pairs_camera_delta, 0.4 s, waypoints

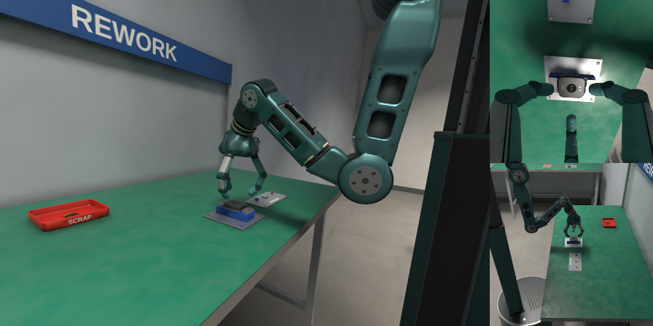R -24 71 598, -8 98 16, 51 18 -84, 63, tips 0 -39 147, 34 20 147, -36 21 148. Base. Camera 1036, 7 -99 -15

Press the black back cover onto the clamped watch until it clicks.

position x=-29 y=-38 z=-74 rotation rx=+1.2 ry=-0.9 rz=+6.4 grip=+10 thumb thumb_x=+0 thumb_y=-4 thumb_z=+4 index index_x=+6 index_y=+4 index_z=+5 middle middle_x=-4 middle_y=+2 middle_z=+3 | base forward=+0 left=+0 turn_left=+0.0
